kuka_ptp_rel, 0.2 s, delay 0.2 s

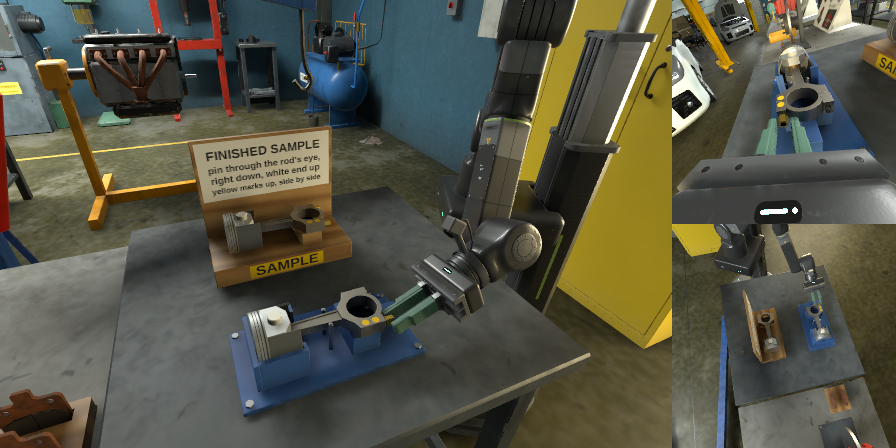R joints -76 56 98 -126 51 -12, 313 597 54, 78 51 -37, 49 -86 -16, 19. Torso joints 418. Base. Camera 350 1003 465, 12 -85 -52, -99 -14 1

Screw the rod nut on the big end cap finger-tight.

PTP_REL {A1 -3.20, A2 3.59, A3 -4.96, A4 9.50, A5 9.04, A6 -27.17}
